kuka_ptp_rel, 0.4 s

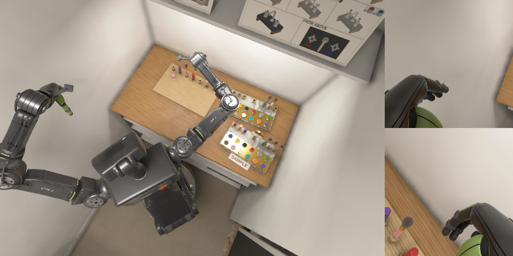R joints 92 77 -87 86 63 -70 49, 515 -552 182, 0 0 -100, 80 -60 0, 34, tips 15 22 124, 23 71 125, 6 71 125, -10 40 66, -21 39 59. L joints -34 147 91 88 106 -101 57, 401 128 534, 0 0 -100, -100 0 0, 96, tips 15 12 123, 21 -106 124, 4 -106 125, -13 -107 122, -28 -104 102. Torso joints 447. Base. Camera -180 -152 1304, 28 -15 -95, -48 -88 0

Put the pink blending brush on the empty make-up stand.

R: PTP_REL {A1 -1.56, A2 -9.73, A3 0.70, A4 -6.83, A5 -1.44, A6 -0.14, A7 2.05}
R: GRIP(34.6)
L: PTP_REL {A1 0.10, A2 0.05, A3 0.05, A4 0.13, A5 0.07, A6 -0.05, A7 0.18}
